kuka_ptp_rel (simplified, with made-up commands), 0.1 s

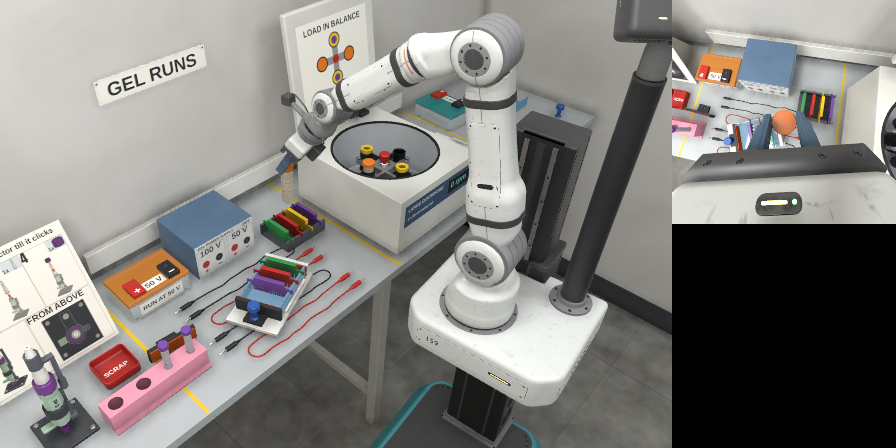R joints 88 6 123 13 18 162, 93 -512 325, 9 -55 -83, -99 -16 0, 34. Torso joints 537. Base. Camera 961 316 1117, -61 -48 -63, -62 78 0

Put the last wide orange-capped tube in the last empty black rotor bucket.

PTP_REL {A1 2.84, A2 0.00, A3 -0.25, A4 0.10, A5 0.44, A6 -0.64}
GRIP(31.0)
